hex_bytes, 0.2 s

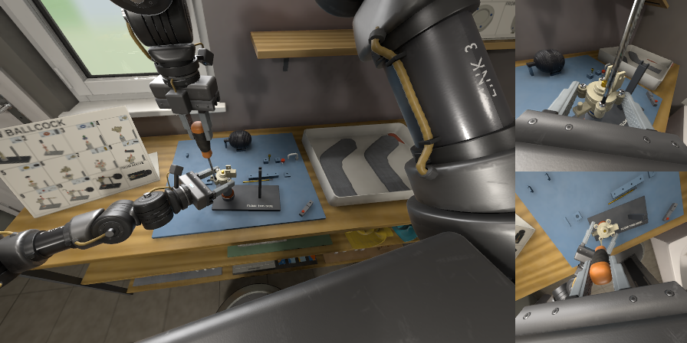R -133 248 328, 2 100 1, 99 -2 -13, 28. L -112 434 347, 70 22 68, 70 0 -72, 72. Base. Head -16 50. Camera 1399, 0 76 65, 100 0 0

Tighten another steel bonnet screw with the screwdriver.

7FF8058007FC7EACEFFEF8008008008008008006FF800800800800800
